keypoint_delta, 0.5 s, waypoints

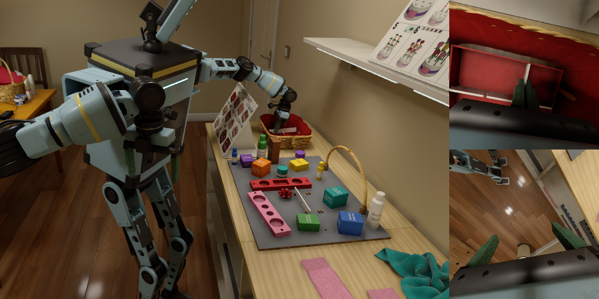R -168 436 738, 0 100 0, 96 0 -29, 110. L 304 715 1714, -25 97 -3, -11 1 99, 3. Base. Camera 1576, 1 44 90, 100 -3 0

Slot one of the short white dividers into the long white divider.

R501500501500499499500500499 L502510500497499496495499504 B500500500
